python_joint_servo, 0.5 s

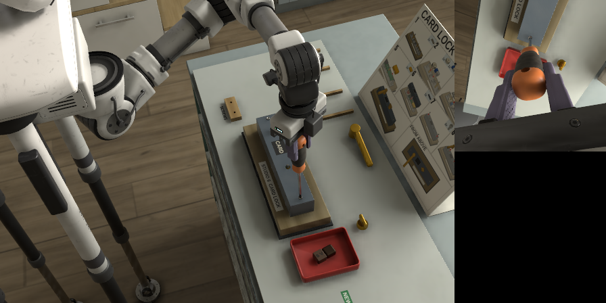R joints -29 106 70 111 68 102 -31, 605 -212 1122, 2 1 -100, 84 55 2, 31. Torso joints 668. Base. Camera 374 -912 2013, 8 64 -77, 97 -24 -10
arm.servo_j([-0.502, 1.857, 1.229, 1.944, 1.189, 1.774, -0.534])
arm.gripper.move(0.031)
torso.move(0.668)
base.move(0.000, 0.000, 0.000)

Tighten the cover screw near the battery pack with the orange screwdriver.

arm.servo_j([-0.498, 1.840, 1.228, 1.936, 1.191, 1.779, 0.659])
arm.gripper.move(0.023)
